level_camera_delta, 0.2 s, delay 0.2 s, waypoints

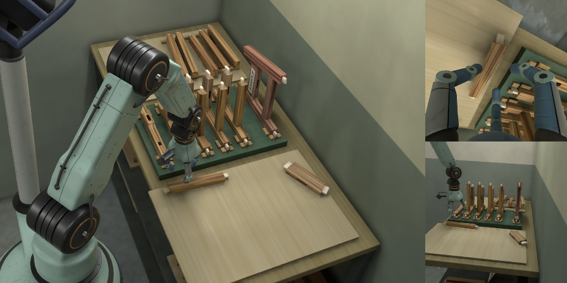R -6 1234 1057, 1 100 4, -28 -4 96, 58, tips 0 -37 147, 32 18 146, -32 19 147. Base. Camera 1315, 5 72 69, 100 -7 0

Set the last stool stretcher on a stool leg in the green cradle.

R502513496496495501501t500500500i500500501m500500500
